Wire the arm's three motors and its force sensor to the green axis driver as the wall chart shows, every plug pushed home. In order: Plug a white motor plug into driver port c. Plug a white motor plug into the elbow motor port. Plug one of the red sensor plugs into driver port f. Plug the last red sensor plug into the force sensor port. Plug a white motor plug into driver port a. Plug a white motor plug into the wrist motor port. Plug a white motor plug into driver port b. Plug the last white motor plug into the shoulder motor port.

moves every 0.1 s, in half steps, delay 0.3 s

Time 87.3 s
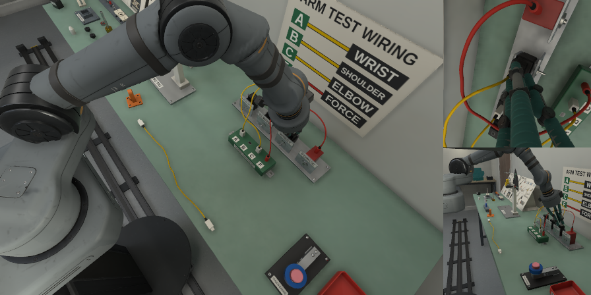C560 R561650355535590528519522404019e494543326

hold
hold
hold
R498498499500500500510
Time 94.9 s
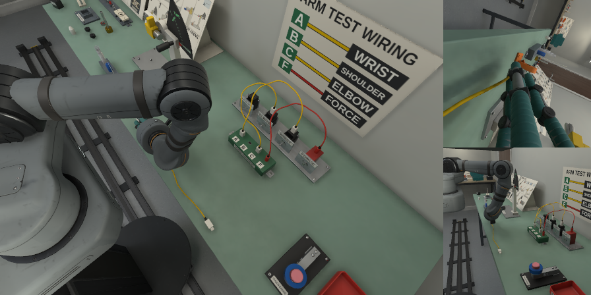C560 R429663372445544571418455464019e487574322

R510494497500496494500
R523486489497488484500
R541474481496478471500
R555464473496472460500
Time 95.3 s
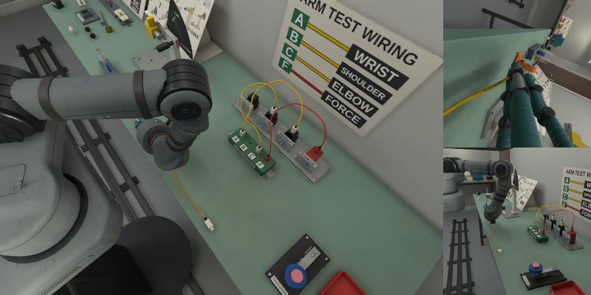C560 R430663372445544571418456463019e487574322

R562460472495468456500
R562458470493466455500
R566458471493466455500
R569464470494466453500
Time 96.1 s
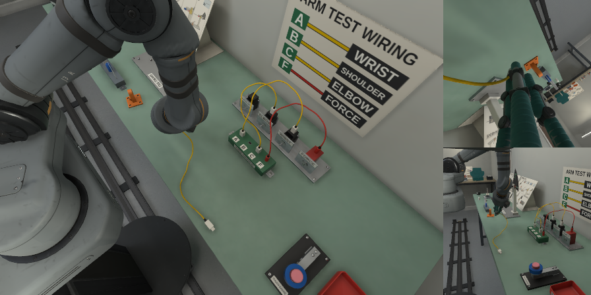C560 R454648361458579545427499432019e475534325

R586490464494466453500
R585492465494466453500
R585492465494466453500
R583490465494468453500
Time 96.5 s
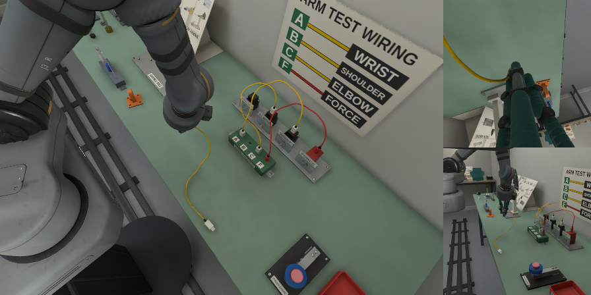C560 R471646353477592533450518416019e468523324

R585488465494468453500
R586488464492468452500
R583490465492468452500
R584494474493470455500
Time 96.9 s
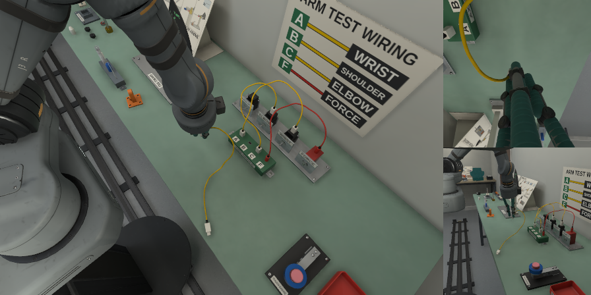C560 R489644346503596527480527406019e461520321

R583500488495474462500
R583516512497484473500
R580536538499492487500
R568548546
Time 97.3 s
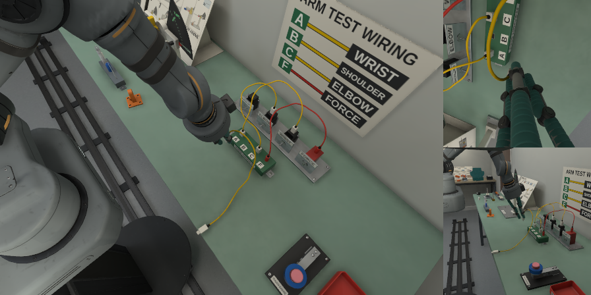C560 R507642340527593526511524404019e454524314

R547552539
R526542522
R509524510
R502512505
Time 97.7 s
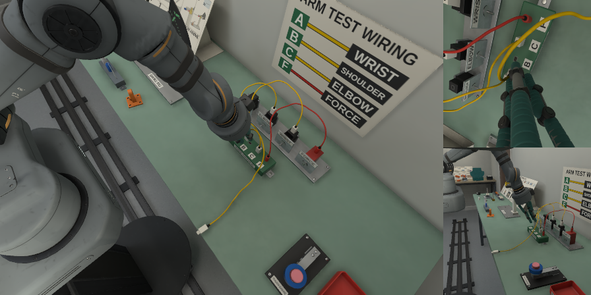C560 R523650347533591526519521404019e461535318

hold
hold
hold
hold
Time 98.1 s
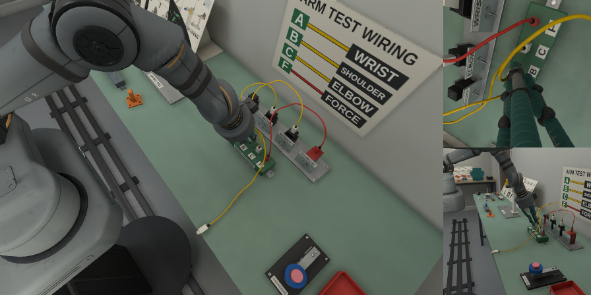C560 R525654349534590527519522404019e465541320

R498502499
R500506500502502501500
R501508498
R501510498
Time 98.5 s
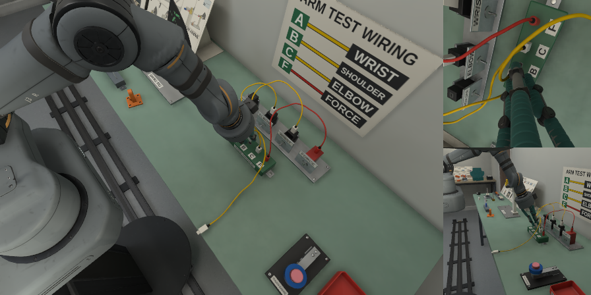C560 R525654349534590527518522404019e465542320

R500508500
R500510500
R500510500
R500510500
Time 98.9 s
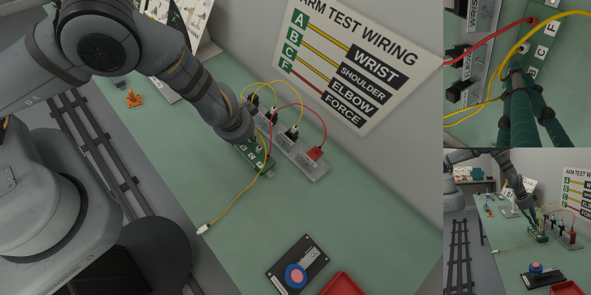C560 R525656349534590527518522404019e465543319

R500508500
R500510500
R500514500
R500516500
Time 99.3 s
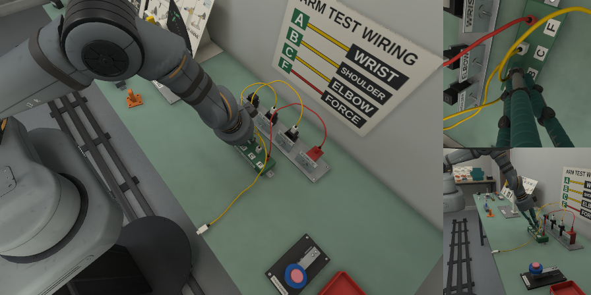C560 R525658349534590527518523404019e465545319

R498518499
R498520499
R498524499
R498524499
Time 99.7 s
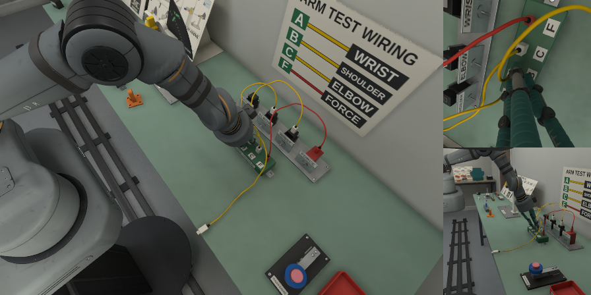C560 R525659349534590528518523404019e465547319

R496520499
hold
hold
R496516499
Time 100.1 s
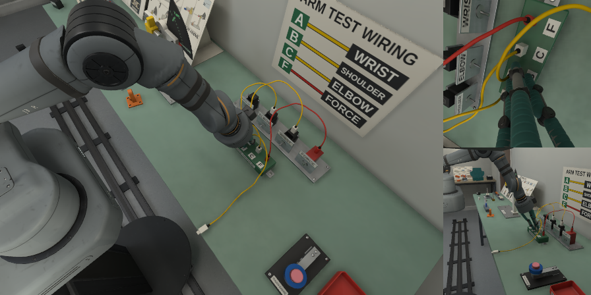C560 R526660349535589528518523404019e464548318

R498512499
R498506499
R498502499
R498500499
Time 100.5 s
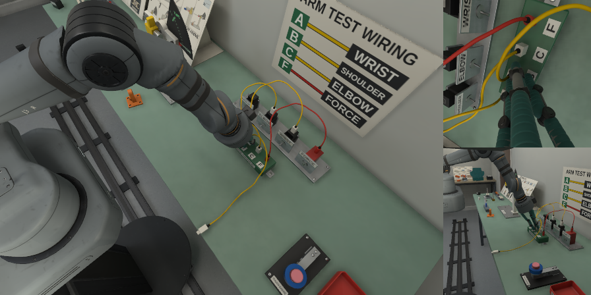C560 R526660349535589528518523404019e464549318

R498498499
hold
hold
hold
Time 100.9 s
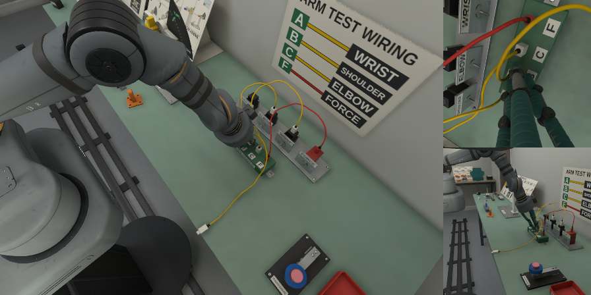C560 R526660349534590527518523404019e465548319

R498498499499500502510
R498498499499500502509
hold
hold
R500498500
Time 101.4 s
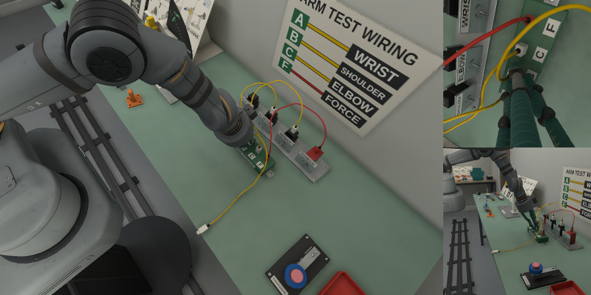C560 R525660349534590527517522404021e465547319

R498492499
R495480496
R492464493
R488448491
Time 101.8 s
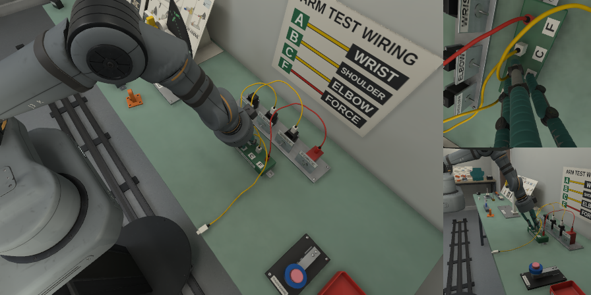C560 R525660349533590527517522404028e465547319

R485436488
R481424487
R477412483
R474402478
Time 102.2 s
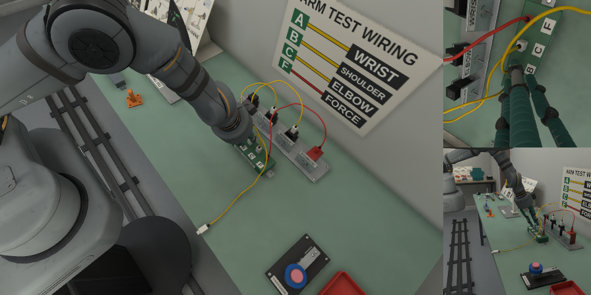C560 R524653347534590527517522404028e463540318

R472396477
R472394477
R472396479
R472412473495500507500
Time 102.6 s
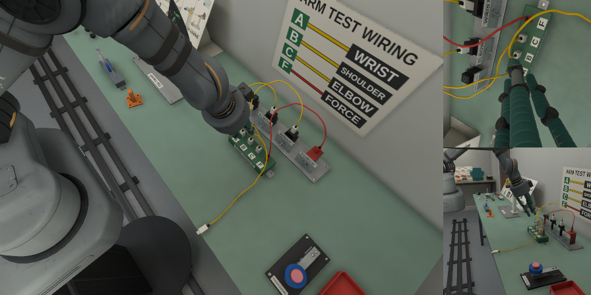C560 R519634344534590527518522404028e456523316

R470434459490500515500
R472464443482500525500
R473488430477500534500
R476510427473502539500
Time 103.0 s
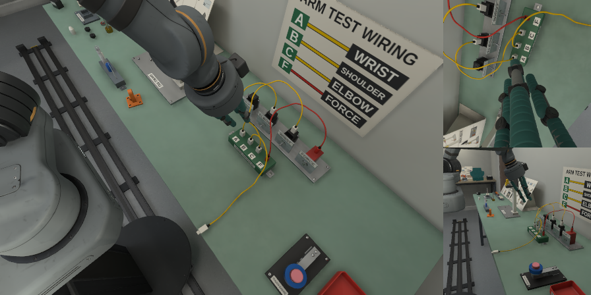C560 R514614340534590527518522404028e443507314

R479530430470502540500
R482546434468502539500
R483558436470502540500
R486564439471502538500
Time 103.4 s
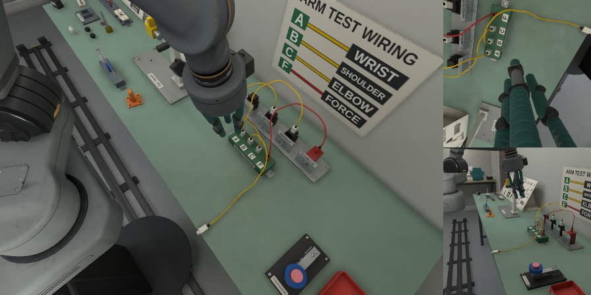C560 R507608325513598512514510401028e447505314

R485566441471500538500
R484564445471500538532
R483564447472500536500
R483564449472502536500
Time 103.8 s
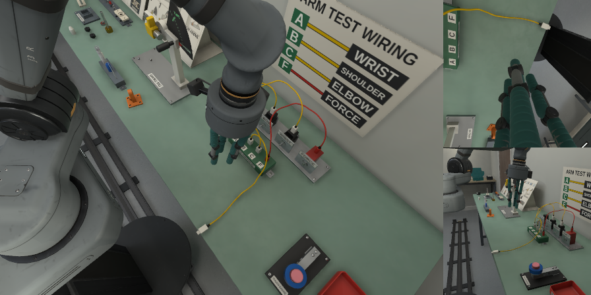C560 R503619312484598491512493401028e467512315

R479566454472502536500
R477570459472500536500
R478570462472500536500
R478570462472500536500
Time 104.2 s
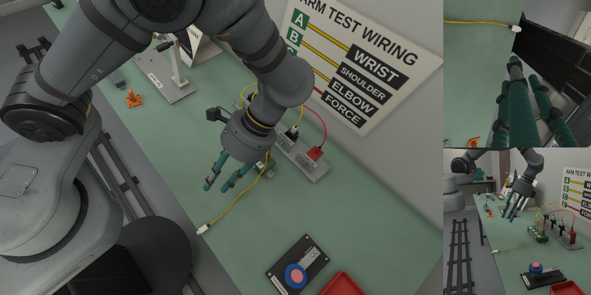C560 R499633300457586471516476404043e490528317

R477570464474500535500
R479568469478500530500
R487564478484500520500
R492552486492500510500
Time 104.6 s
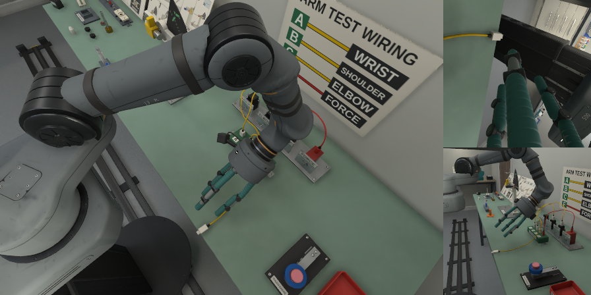C560 R495648292435562455525461411060e510553320

R495532496
R500514500
R502504501
hold
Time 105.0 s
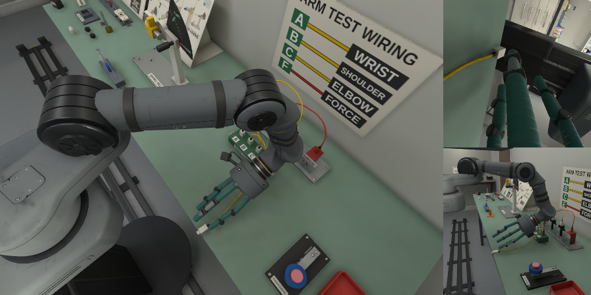C560 R491661287426543448532455417060e519577319

hold
hold
R501502496500500500466
R503506492
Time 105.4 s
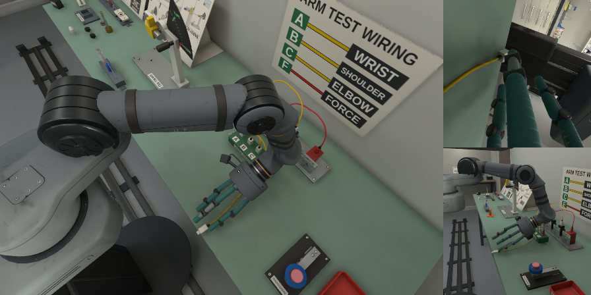C560 R491663286426543449532455417060e519579319

R506516483
R509524476
R508528479501500498500
R502526490
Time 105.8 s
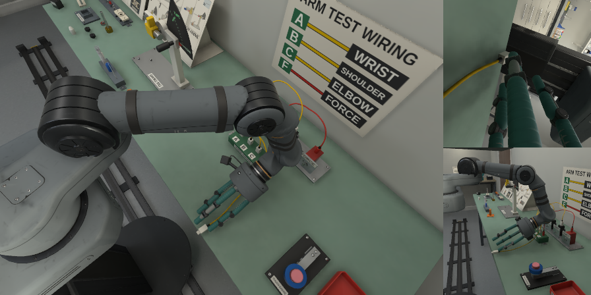C560 R492663286426544449532455416053e519579318

R499518497
R500510500
hold
R500508500501500498490
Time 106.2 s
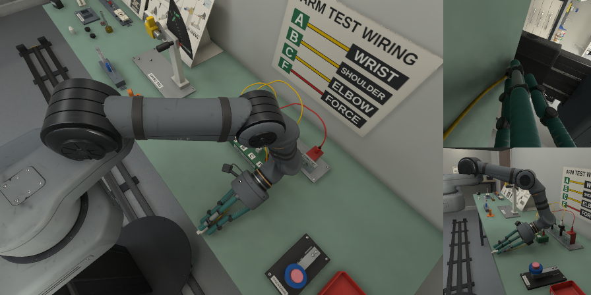C560 R493669282426544449531455416026e520584315

R500508500501500498490
R500508500501500498490
R503504497501500498479
hold
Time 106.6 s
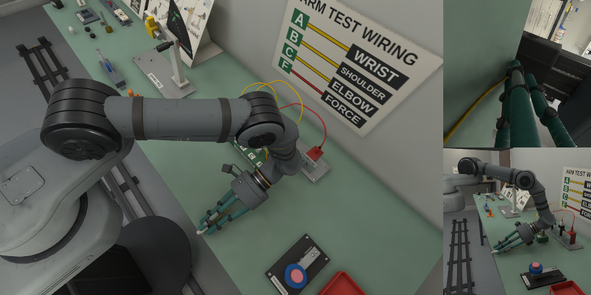C560 R493669282426544449531455416024e520585315

hold
hold
R503496497
R503484497
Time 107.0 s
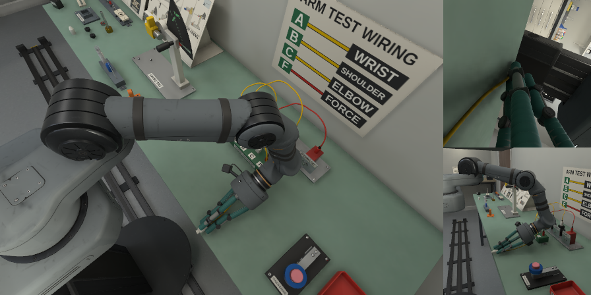C560 R492670282426544449531455416019e520585315

R500470500
R498462499e495470502
R498474499499500502500
hold
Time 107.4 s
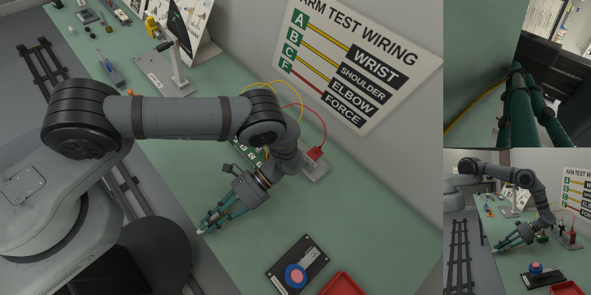C560 R493668282426545449531455416019e520583315

hold
hold
hold
R500494506503500497500
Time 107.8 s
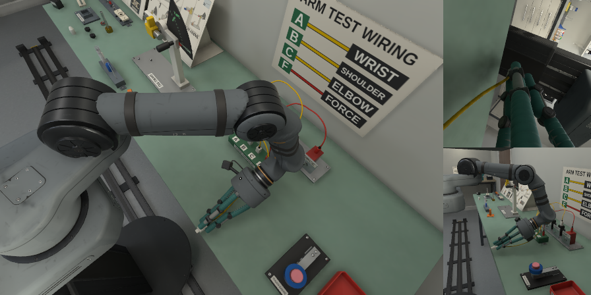C560 R493663282426544449531455416019e519578315

R501486515505500491500
R502470535513498481500
R501454556521498472500
R500444568526498465500
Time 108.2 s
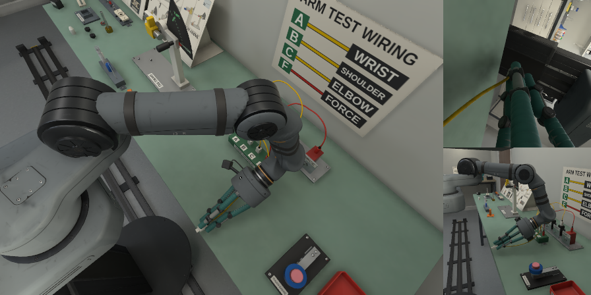C560 R493662282427546450530456416019e519578315

R502440571526498465500
R504440570528500465500
R503440572528500465500
R503444573528500465500
